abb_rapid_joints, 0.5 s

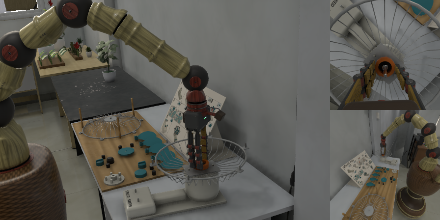R joints 22 32 19 79 1 49 -153, 652 -248 879, 1 1 -100, 76 65 1, 51. Torso joints 168. Base. Camera 207 -1337 1476, 28 90 -33, 94 -32 -8
MoveAbsJ [22.1,32.1,19.3,78.7,0.7,49.3,-153.0], vmax, fine, tool0;
g_MoveTo 50.7;
Set_torso [167.7];
Set_base [0.0,0.0,0.0];

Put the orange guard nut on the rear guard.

MoveAbsJ [22.1,32.1,19.7,78.3,0.6,49.3,-83.5], vmax, fine, tool0;
g_MoveTo 40.8;
Set_base [0.0,-0.1,0.0];
